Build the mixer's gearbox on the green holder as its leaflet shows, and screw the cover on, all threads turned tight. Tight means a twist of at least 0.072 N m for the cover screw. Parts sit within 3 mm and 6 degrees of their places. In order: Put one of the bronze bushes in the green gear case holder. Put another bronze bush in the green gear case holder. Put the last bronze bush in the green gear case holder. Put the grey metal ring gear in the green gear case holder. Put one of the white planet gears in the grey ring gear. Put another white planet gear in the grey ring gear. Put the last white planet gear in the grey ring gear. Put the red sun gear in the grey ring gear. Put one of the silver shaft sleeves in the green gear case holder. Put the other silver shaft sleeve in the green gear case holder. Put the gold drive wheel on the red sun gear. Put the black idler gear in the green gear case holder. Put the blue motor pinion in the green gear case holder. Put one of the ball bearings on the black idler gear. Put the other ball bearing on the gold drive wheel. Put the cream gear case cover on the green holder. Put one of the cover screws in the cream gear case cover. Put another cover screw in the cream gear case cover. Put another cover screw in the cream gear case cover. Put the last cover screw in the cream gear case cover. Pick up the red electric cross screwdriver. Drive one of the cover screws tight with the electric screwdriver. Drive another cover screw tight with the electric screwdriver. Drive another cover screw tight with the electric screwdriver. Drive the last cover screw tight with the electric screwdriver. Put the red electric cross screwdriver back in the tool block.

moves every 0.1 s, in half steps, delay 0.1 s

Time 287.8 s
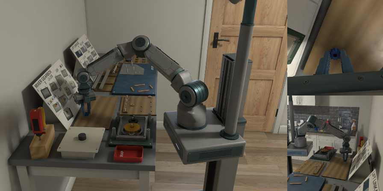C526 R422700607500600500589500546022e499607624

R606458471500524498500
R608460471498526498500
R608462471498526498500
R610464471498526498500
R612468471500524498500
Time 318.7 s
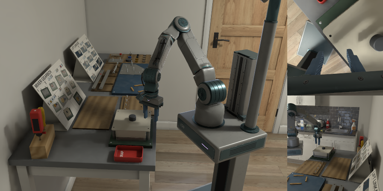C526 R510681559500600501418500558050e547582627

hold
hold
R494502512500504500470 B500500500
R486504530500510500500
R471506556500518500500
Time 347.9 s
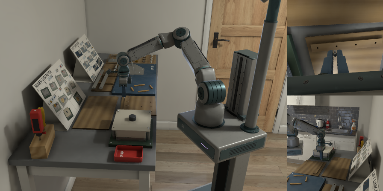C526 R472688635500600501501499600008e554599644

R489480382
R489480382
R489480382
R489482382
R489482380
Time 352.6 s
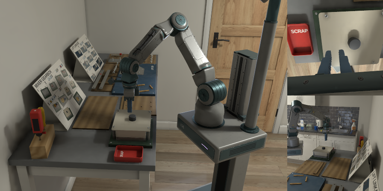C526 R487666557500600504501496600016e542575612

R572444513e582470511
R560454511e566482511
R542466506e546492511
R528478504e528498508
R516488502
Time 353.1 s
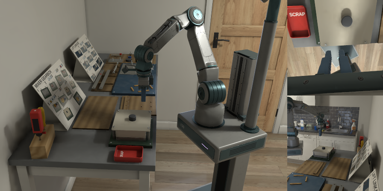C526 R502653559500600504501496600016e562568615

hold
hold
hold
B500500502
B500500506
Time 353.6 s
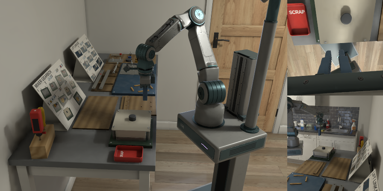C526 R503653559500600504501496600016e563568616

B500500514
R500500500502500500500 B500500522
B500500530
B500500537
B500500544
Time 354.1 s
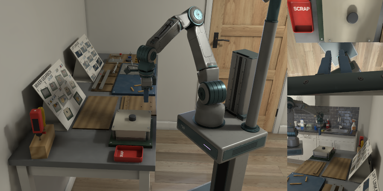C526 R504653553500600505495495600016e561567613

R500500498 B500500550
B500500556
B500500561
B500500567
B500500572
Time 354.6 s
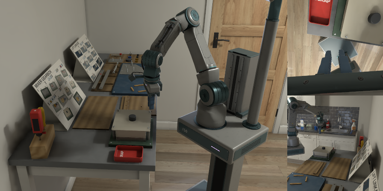C526 R511653533499600505474495596016e553567603

B500500577
B500500581
B500500584
B500500587
B500500589
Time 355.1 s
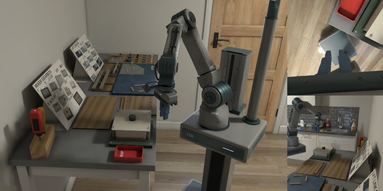C526 R527653510498600505448495585016e547567589

B500500591
R502500500 B500500592
B500500592
B500500592
B500500591
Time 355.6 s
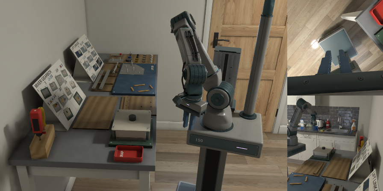C526 R551653491496600504424495564016e546567572

B500500589
B500500586
B500500583
B500500580
B500500576
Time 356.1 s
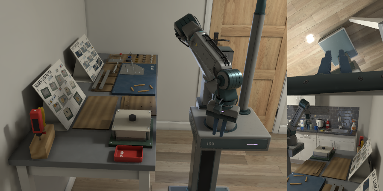C526 R578653481495600502408495539016e549567557

B500500572
B500500566
R498500500 B500500560
B500500554
B500500548
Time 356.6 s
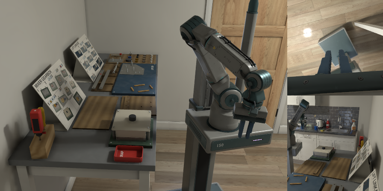C526 R600653478495600501402495517016e555567546

B500500541
B500500534
B500500527
B500500520
R498500500 B500500512
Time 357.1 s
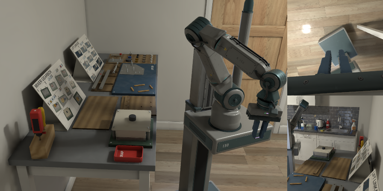C526 R611653479495600501400495506016e558567541

hold
hold
hold
B500500500
B501500498
B505500494
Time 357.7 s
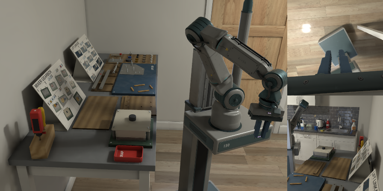C526 R612653479495600501400495505016e558567541

B510500487
B516500480
B520499473
B525499467
B530499461
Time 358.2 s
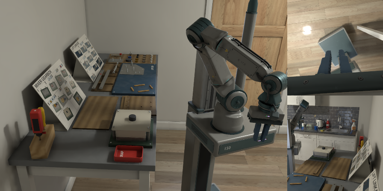C526 R607653471495600501401495512016e559567536

R498500498 B536499456
B540498449
B544498443
B548497439
B552497435
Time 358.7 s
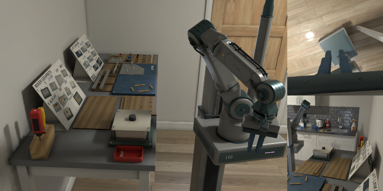C526 R594653451495600502405495530016e559567525

B555496430
B558496426
R498500502 B562495422
B564495420
B567495417
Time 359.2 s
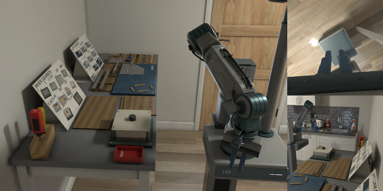C526 R570653428496600503416495554016e554567509

B568495415
B570494412
B571494409
B572494409
B572494410
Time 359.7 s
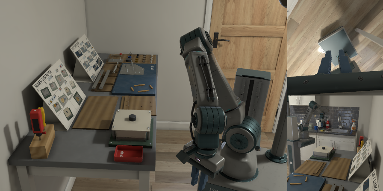C526 R538653411497600504434495575016e547567494

B572493409
B571493410
B571493411
B569494415
B568494416
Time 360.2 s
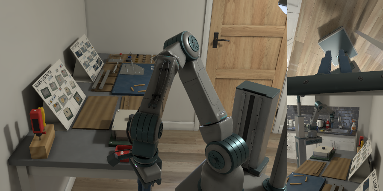C526 R497653404498600505462495592016e532567480

B566494418
B564494419
B562495424
B559495428
R500500500 B555495432
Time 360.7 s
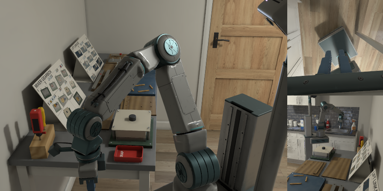C526 R457653410500600505492495600016e512567470

B551496436
B548496443
B544497449
B539497453
B534498462
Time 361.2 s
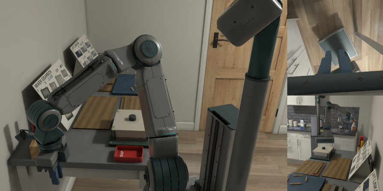C526 R432653421501600505514495599016e499567468

B530498467
R500500498 B526499474
B521499480
B515499487
B510499491
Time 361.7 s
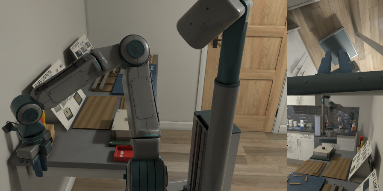C526 R420653428502600505524495597016e491567468

B505499495
B502499494
B504499487
B509499474
B514499462
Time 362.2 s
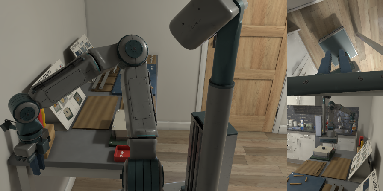C526 R419653430502600505527495596016e490567468

B518499455
B522498448
R500500502 B526498441
B528498435
B530498431
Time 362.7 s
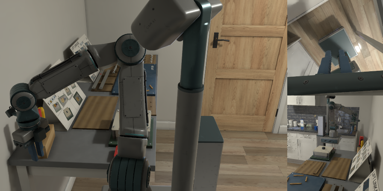C526 R410653451503600504548495588016e489567472

B532498425
B533498422
B533498421
B532498421
B532498423
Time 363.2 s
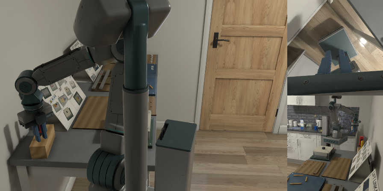C526 R407653479504600503571495570016e488567477

B530498426
B528498432
B525498438
B522499447
B518499457
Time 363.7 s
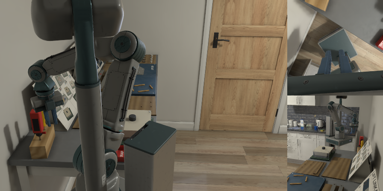C526 R410653503505600502586495551016e489567481

B513499467
R500498498 B509499476
B504499487
R498500498
hold
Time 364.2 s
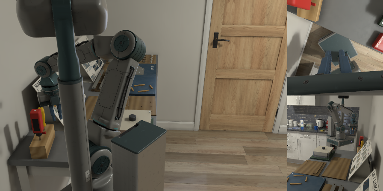C526 R411653510505600502589495545016e488567482

hold
hold
R490498506500504500540 B500500500
R476494514500508500540
R454488527500516502531
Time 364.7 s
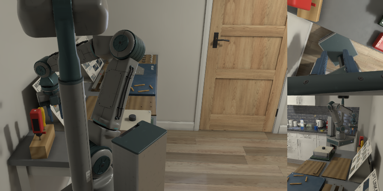C526 R410652511505600502590495543056e486567483

R436484539500522504500e440496525
R421482549500526504500e432504537
R415480553498528504500e427510545
R417480551498528504500e431514543
R425482545500526504500e440518541
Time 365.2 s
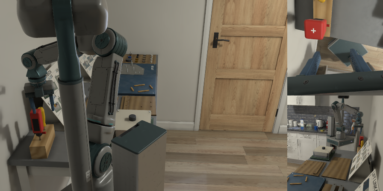C526 R393648521503600500597498524064e472567489

R440492537502522502500
R452500529502518502500
R472508518500510502500
R488510508500504502500
R498508502
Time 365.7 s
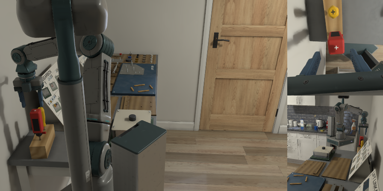C526 R380648529501600499600499509064e460571498

hold
hold
hold
R504512502
R508528502500502500500
R508550502
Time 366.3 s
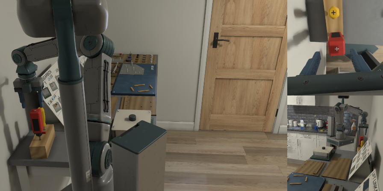C526 R380650529501600500600499509064e461572499

R504562500
R500566498
R500560500
R500544500
R500528500
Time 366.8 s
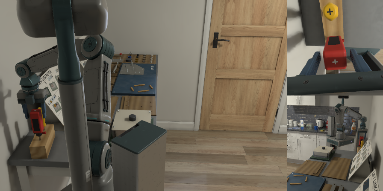C526 R381665529501600500600499508064e459576504

R500512500
hold
hold
R500500500500500500460
R500500500500500500460
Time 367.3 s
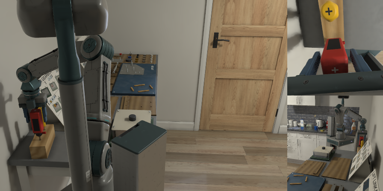C526 R381667529501600500600499508064e459577504

R500500500500500500460
R502500500500500500490
R502500500500500500490
R502498500500500498490
hold
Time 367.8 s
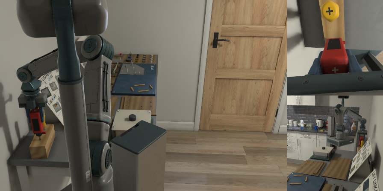C526 R381667529500600500600500508042e459577504

hold
hold
hold
R502484500
R502466500
R500438500
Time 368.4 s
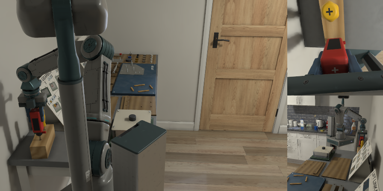C526 R381666529500600499600500508042e459576504

R500420500
R502410500
R506410500
R528428506500498500500
R554448515500496500500
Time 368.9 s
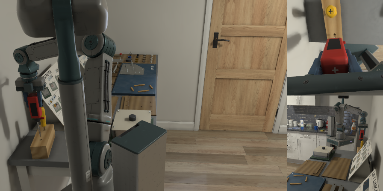C526 R383644530501600500600500509042e463570496

R586472525500494500500
R606484529500492500500
R616492529500492500500
R618492531500492498500
R616492531500492498500
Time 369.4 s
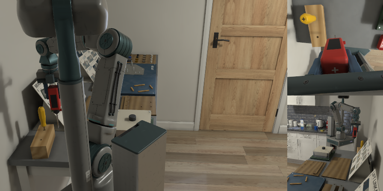C526 R409640537500600500599500515042e480567487

R616494531500492498500e570508475
R616492531500494500500e572514475
R616492529500494500500
R616492529500492500500
R614492531500492500500
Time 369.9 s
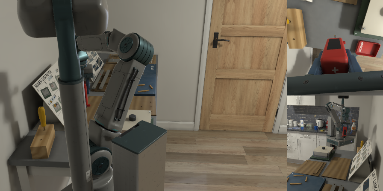C526 R435639544500600500598500521042e494570482

R612492531500492500500
R604494529500494498500
R588498523500494498500
R568504519e534520496
R542510510500496500500
